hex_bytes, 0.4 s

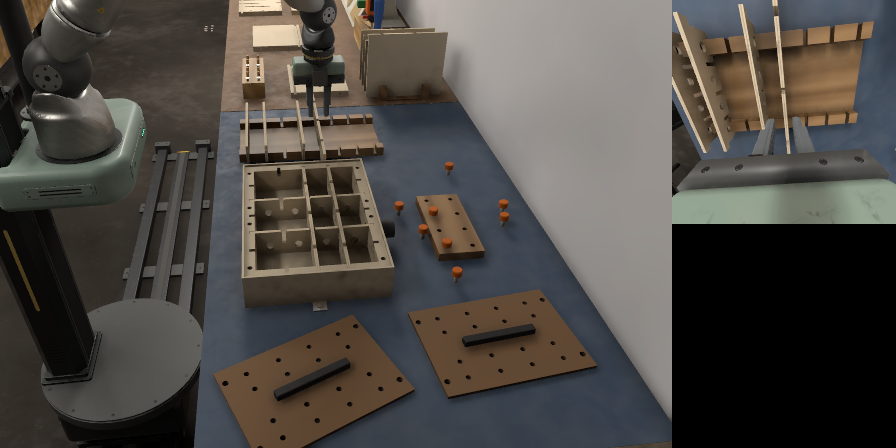R -33 598 1217, 0 100 -1, 99 1 12, 24. Base. Camera 1458, 1 60 80, 100 -1 0

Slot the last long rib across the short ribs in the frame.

8AA81486A800800800C77800800800
